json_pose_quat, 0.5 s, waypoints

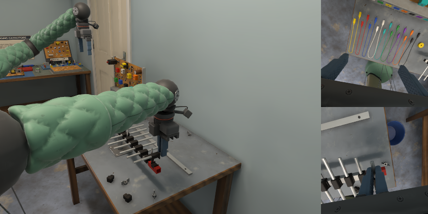R 808 -179 143, 0 0 -100, 40 -92 0, 6. L 492 536 367, 0 0 -100, 47 -88 0, 110. Camera 674 -834 577, 17 91 -38, 98 -17 3
{"right": {"position": [0.808, -0.179, 0.143], "rotation": [0.000, -0.979, -0.205, 0.001], "gripper": 0.006}, "left": {"position": [0.492, 0.536, 0.367], "rotation": [0.001, -0.971, -0.240, 0.000], "gripper": 0.110}}

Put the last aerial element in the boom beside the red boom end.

{"right": {"position": [0.808, -0.179, 0.132], "rotation": [0.001, -0.979, -0.204, -0.001], "gripper": 0.000}, "left": {"position": [0.491, 0.535, 0.368]}}
